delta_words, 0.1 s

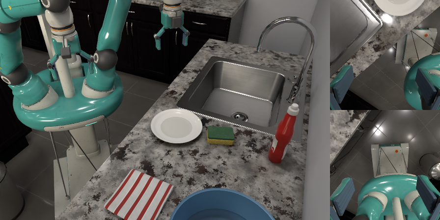R -286 427 715, 0 100 0, -94 0 -33, 96. L 27 430 934, 0 100 0, -94 0 -33, 96. Camera 689, 0 62 78, 100 0 0

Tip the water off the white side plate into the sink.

R left 7 near 1 L left 5 down 4 near 6 cw 1 tipright 1 close 40
